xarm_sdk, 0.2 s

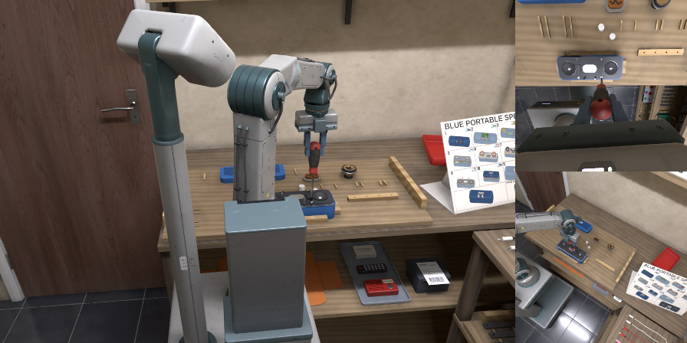R 354 -200 259, -1 2 -100, 5 -100 -2, 31. Base. Camera -734 58 820, 87 -7 -49, -10 -99 -2
arm.set_servo_cartesian([354.3, -200.2, 258.5, -179.0, 0.7, 3.1])
arm.set_gripper_position(239)
base.move(0.0, 0.0, 0.0)

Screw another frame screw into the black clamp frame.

arm.set_servo_cartesian([354.3, -200.2, 264.0, -179.0, 0.7, 4.2])
arm.set_gripper_position(0)
